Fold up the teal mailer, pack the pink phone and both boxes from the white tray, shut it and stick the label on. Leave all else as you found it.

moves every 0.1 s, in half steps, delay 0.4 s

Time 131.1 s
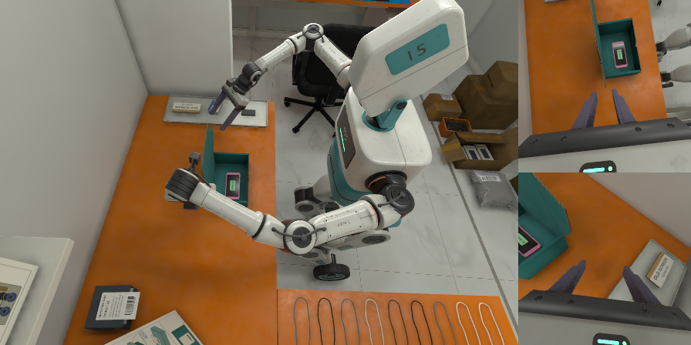C558 R461741466443578473450493586090e562673523 L461711351501594533600500499036e528673308

R426506579494534508500
R427508577494534508500
R434508575497532507500
R458502546498520506500
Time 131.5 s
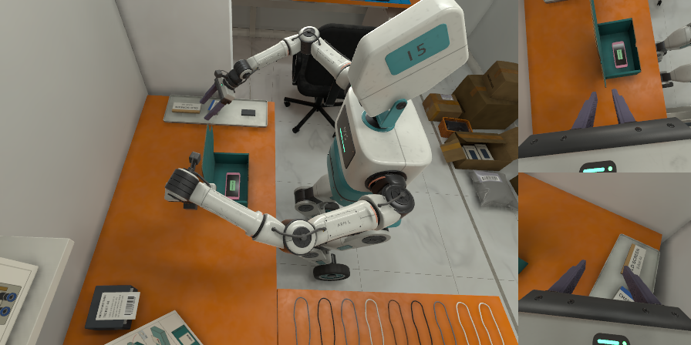C558 R445743484434574486474496596090e557676520 L461711351500594533600500499036e528673308

hold
R499498502
hold
hold
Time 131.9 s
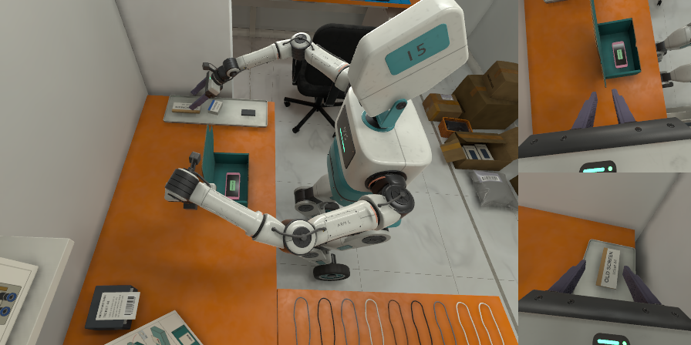C558 R429745501429570500499500600090e549679514 L461711351500594533600500499036e528673308

hold
R487524500500502500497
R475548503
R473556501
R479548501500500500497
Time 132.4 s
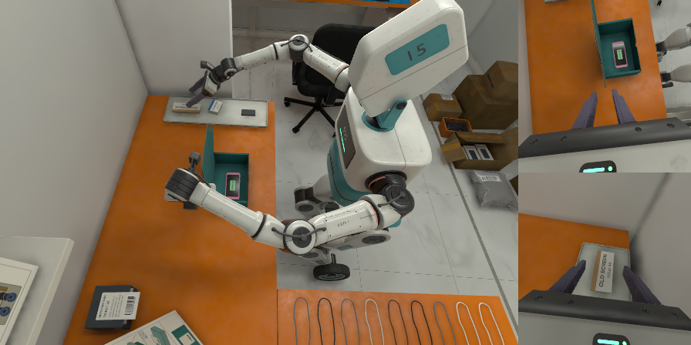C558 R427745503428569501502500600090e548680513 L461711351501594533600500499036e528673308

R484538500
R492530501502500501497
R496518502
R497506500500500500497
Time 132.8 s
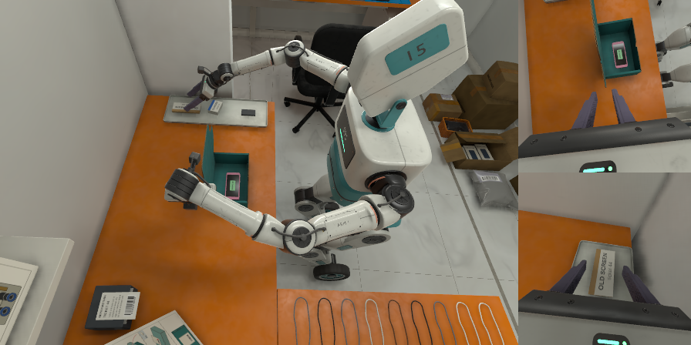C558 R423753503428570502503500600087e544685508 L460711351501594533600500499036e528673308

hold
R500500500500500500497
hold
R502500501500500500497
